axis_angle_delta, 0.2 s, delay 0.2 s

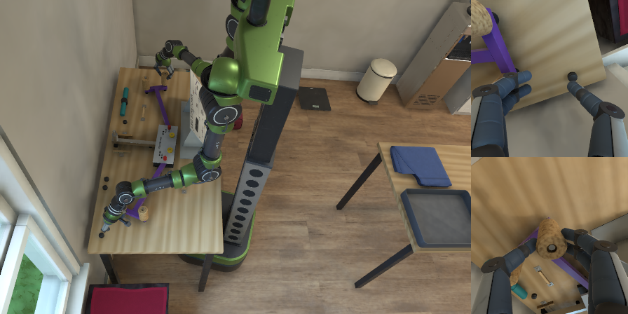R 511 -501 923, -6 0 -100, -99 11 6, 31, tips 0 -24 144, 12 25 146, -12 24 146. L 440 435 893, 15 -11 -98, 36 93 -5, 53, tips 0 36 145, 12 -34 146, -12 -35 146. Base. Camera -8 1052 2446, 0 -59 -81, -97 -20 15

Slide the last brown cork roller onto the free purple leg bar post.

right position: 0.0 0.0 -1.7; rotation: -0.54 -0.84 -0.04 0.2; gripper: 1.6; thumb: 0.0 3.0 -1.3; index: 0.0 -2.8 -1.1; middle: 0.0 -2.6 -1.0
left position: 0.0 0.0 0.0; gripper: 5.4; thumb: 0.0 0.1 0.0; index: 0.0 0.0 0.0; middle: 0.0 0.0 0.0
base: 0.0 0.0 0.0
